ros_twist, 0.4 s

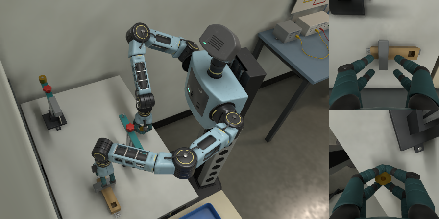R 351 -32 864, 1 0 -100, 98 -19 1, 0, tips 21 -2 125, 19 7 128, -19 5 127, -19 -9 129. L 593 204 911, 0 0 -100, -19 98 0, 43, tips 19 30 131, 19 -30 131, -19 -30 131, -19 30 131. Base. Camera 698 829 2125, -30 -58 -76, -94 33 12

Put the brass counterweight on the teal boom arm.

right_twist: {linear: {x: 0.061, y: -0.077, z: 0.238}, angular: {x: 0.00, y: 0.00, z: 0.00}}
right_gripper: {position: 0.000}
right_thumb: {thumb_x: 0.001, thumb_y: -0.013, thumb_z: 0.006}
right_index: {index_x: 0.000, index_y: 0.017, index_z: 0.012}
right_middle: {middle_x: 0.000, middle_y: 0.017, middle_z: 0.012}
right_ring: {ring_x: 0.000, ring_y: -0.017, ring_z: 0.012}
left_twist: {linear: {x: 0.000, y: -0.001, z: 0.000}, angular: {x: 0.00, y: 0.00, z: 0.00}}
left_gripper: {position: 0.043}
left_thumb: {thumb_x: 0.000, thumb_y: 0.000, thumb_z: 0.000}
left_index: {index_x: 0.000, index_y: 0.000, index_z: 0.000}
left_middle: {middle_x: 0.000, middle_y: 0.000, middle_z: 0.000}
left_ring: {ring_x: 0.000, ring_y: 0.000, ring_z: 0.000}
cmd_vel: {linear: {x: 0.000, y: 0.000}, angular: {z: 0.000}}
